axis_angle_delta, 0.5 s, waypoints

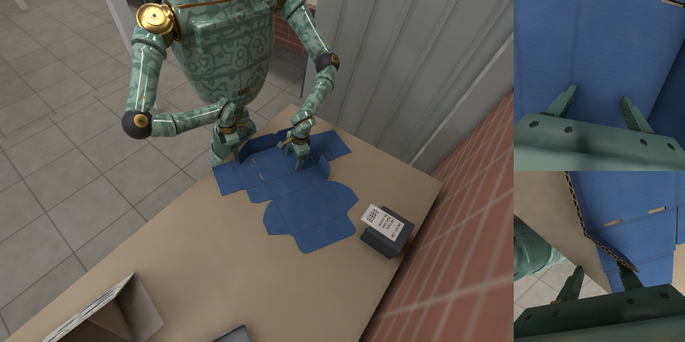R 291 -142 29, 17 1 -99, 96 -23 16, 58. L 445 48 15, -2 -8 -100, -98 21 0, 79. Base. Camera 917 -411 836, -50 30 -81, 54 84 -2

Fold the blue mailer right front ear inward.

right position: 2.2 6.7 1.0; rotation: 0.88 0.47 0.06 6.9; gripper: 6.5
left position: -0.1 0.0 -0.7; rotation: -0.43 0.75 0.51 0.4; gripper: 7.9
base: 0.0 0.0 0.0
